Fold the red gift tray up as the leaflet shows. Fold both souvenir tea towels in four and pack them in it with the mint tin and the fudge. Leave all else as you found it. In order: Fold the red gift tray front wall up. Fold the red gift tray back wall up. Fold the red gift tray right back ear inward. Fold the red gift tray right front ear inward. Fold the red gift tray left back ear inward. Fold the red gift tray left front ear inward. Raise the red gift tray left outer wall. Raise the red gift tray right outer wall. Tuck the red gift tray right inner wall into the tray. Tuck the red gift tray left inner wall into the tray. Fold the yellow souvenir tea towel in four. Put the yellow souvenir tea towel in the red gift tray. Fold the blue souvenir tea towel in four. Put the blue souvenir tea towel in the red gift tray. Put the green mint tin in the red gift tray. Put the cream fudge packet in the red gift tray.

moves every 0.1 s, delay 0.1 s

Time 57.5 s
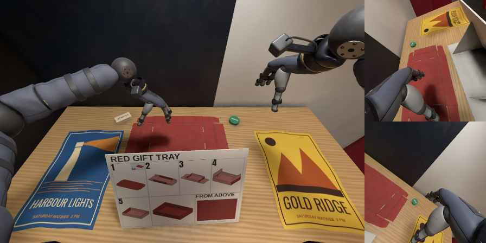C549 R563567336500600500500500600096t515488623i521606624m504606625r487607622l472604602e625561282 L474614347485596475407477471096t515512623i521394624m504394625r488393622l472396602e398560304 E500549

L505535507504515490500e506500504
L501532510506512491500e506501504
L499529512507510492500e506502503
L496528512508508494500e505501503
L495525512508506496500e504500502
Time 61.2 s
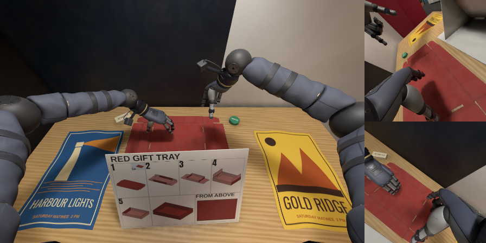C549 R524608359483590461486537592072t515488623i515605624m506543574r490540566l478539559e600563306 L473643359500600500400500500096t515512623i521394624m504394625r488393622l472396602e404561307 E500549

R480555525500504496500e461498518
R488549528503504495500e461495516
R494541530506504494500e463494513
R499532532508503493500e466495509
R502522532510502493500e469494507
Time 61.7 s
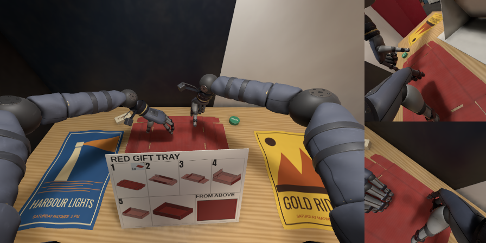C549 R515636373488591461495538592072t515488623i515605624m506543574r490540566l478539559e579561315 L473643359500600500400500500096t515512623i521394624m504394625r487393622l472396602e404561307 E500549

R504513531511502494500e472493506
R504506529511501495500e476493504
R503502525509500496500e479496503
R502499519507500496500e485498501
R502498513505500497500e491498500
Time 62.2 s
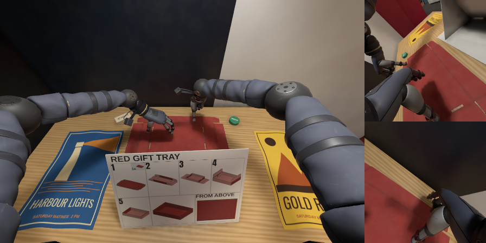C549 R516643390498597478500522597072t515488623i515605624m506543574r490540566l478539559e564559318 L473643359500600500400500500096t515512623i521394624m504394625r488393622l472396602e404561308 E500549

R501498507503500499500
hold
hold
hold
R500503501t500507502i500488502 L500504500
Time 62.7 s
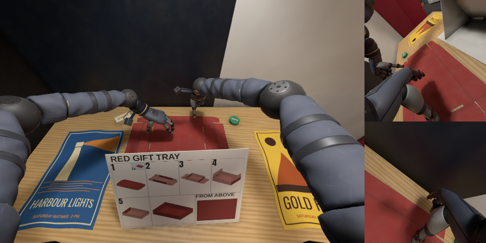C549 R517642394500598482500518598072t515488623i515605624m506543574r490540566l478539559e561559318 L473643359500600500400500500096t515512623i521394624m504394625r487393622l472396602e404561308 E500549

R500506502t500512501i500483499 L500509500
R499508502t500511501i500484497e497511499 L500512500
R499508502t500510499i500488489e499513498 L500512500
R500508502t500509495i501488484e498511498 L500511499
R501507502t500511489i501490487e496507499 L500511500
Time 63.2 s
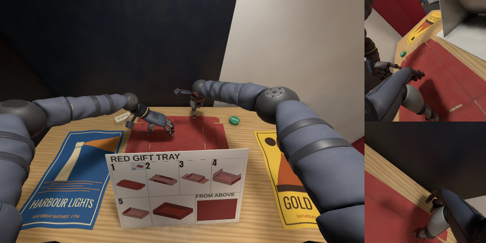C549 R517646395500598482500518598047t515502624i516584618m506543574r490540566l478539559e560563318 L473648359500600500400500500096t515512623i521394624m504394625r487393622l472396602e405564308 E500549

R500507502t500512483i500496492 L500511500
R500508502t501510486i500498498 L500511499
R500508502t500507496i500497499 L500511500
R500507502t500507503i502488497m500500498r500500498l501500499 L500511500
R500507502t500503499i500499500m500501500r500500501l501500500 L500509500
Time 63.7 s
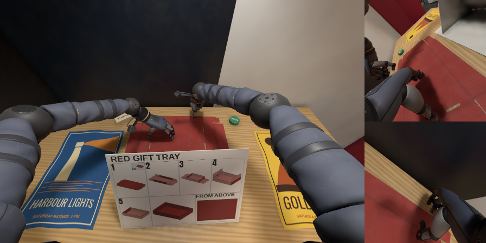C549 R517650396500598482500518598027t516517609i516574607m506543574r490540566l478539559e558567318 L473654359500600500400500500096t515512623i521394624m504394625r487393622l472396602e406568308 E500549

R500507502t500506496i501495498m500500499r500500499l501500499 L500505500
R500507503t500496496i499505501m500500501r500500501l500500501 L500504499
R500506502t500499498i499503501 L500504500
R500504501i499504502 L500503500
hold
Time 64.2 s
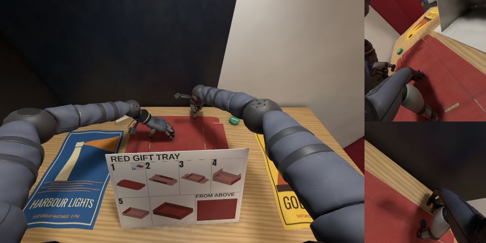C549 R517654397500598482500518598024t516519606i517573607m506543574r490540566l479539560e554571317 L473656359501600500400501500096t515512623i521394624m504394625r488393622l472396602e407571308 E500549

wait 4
R501500501
hold
hold
Lm499499501
Re498495501
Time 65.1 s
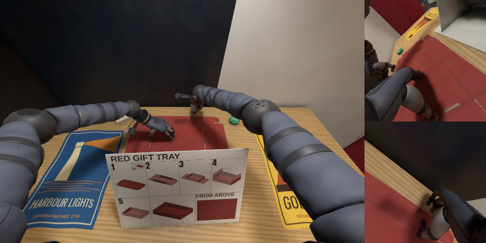C549 R517654398500598482500518598024t516520606i516574608m506543574r490540566l479539560e554572317 L473657359501600500400501500096t515512623i521394624m504394625r488393622l472396602e407571308 E500549

Re496491501
Re494490501
Re494491500
Re493492501 Lm499499500
Re493492500
